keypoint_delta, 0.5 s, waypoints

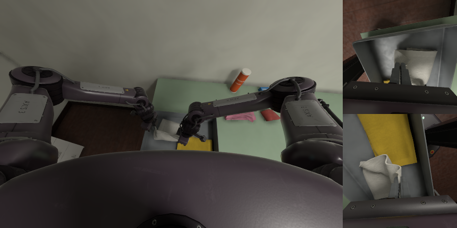R 63 686 188, -12 99 -3, -36 -7 -93, 3. L -115 686 257, 8 99 -10, 36 7 93, 2. Base. Head 0 62. Camera 842, 0 88 47, 100 0 0

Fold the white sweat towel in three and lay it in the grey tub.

R512510530499499499503500508 L512510531499500499503501508 B500500500
